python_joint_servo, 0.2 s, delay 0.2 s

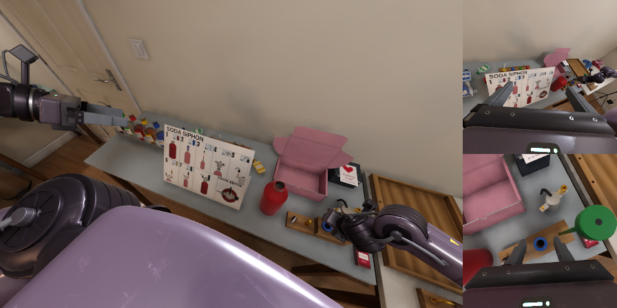R joints 66 59 -92 122 -65 -47 -26, 435 -215 127, 44 -8 -89, -18 -98 0, 56. L joints 102 145 -64 125 -75 53 -98, 252 442 475, 71 -47 -53, -33 -88 33, 110. Torso joints 840. Base. Camera 118 38 725, 54 31 -79, 49 -87 0
right.servo_j([1.151, 1.025, -1.604, 2.126, -1.129, -0.820, -0.451])
right.gripper.move(0.056)
left.servo_j([1.788, 2.537, -1.118, 2.188, -1.314, 0.930, -1.704])
left.gripper.move(0.110)
torso.move(0.840)
base.move(0.000, 0.000, 0.000)

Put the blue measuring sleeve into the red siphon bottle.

right.servo_j([1.126, 1.023, -1.621, 2.104, -1.070, -0.839, -0.497])
